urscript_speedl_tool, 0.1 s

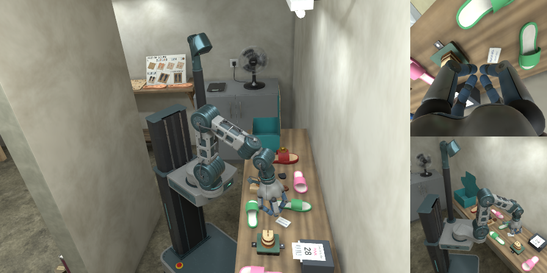R 193 957 977, 15 99 -7, 99 -14 8, 15, tips 0 -17 157, 16 0 157, 0 17 157, -17 0 156. Base. Camera 1073, -5 50 87, 99 11 0

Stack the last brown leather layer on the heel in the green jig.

speedl(in_tool([0.226, 0.184, 0.016, -0.47, -0.10, -0.82]), a=5)
rq_move(243)
set_thumb([0.000, -0.014, 0.001])
set_index([0.000, 0.000, 0.000])
set_middle([0.000, 0.010, -0.001])
set_ring([0.000, 0.000, 0.000])
set_base([0.000, 0.000, 0.00])
